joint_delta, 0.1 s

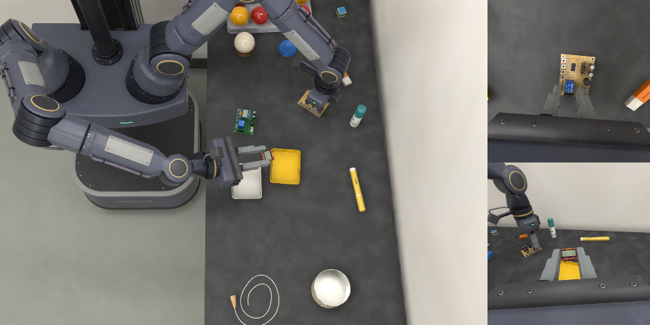R joints -34 76 31 65 49 29 74, 351 434 938, -25 93 -26, 97 26 -1, 27. L joints 90 15 17 100 -13 47 -14, 147 607 810, 0 0 -100, -81 59 0, 25. Torso joints 417. Camera 833 345 2182, -35 3 -94, 1 100 3

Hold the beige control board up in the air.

R500500500500500500500486 L498506498503497491502500
